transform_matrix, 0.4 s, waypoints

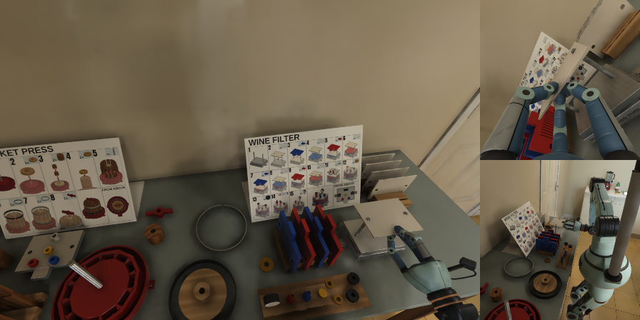R 291 -287 981, 100 1 3, 3 0 -100, 0, tips 0 -10 147, 6 3 146, -5 4 145. Base. Head -9 44. Camera 51 197 1561, 71 -11 -69, -15 -99 0
matrix: 0.014 0.028 1.000 0.291 -1.000 -0.004 0.014 -0.287 0.005 -1.000 0.028 0.981; gripper: 0.000; thumb: 0.000 -0.010 0.147; index: 0.006 0.003 0.146; middle: -0.005 0.004 0.145
base: 0.000 0.000 0.000
head: -0.155 0.763

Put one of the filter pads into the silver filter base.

matrix: 0.013 0.021 1.000 0.291 -1.000 -0.001 0.013 -0.287 0.001 -1.000 0.021 0.969; gripper: 0.017; thumb: 0.000 0.013 0.132; index: -0.010 -0.014 0.131; middle: 0.011 -0.016 0.129
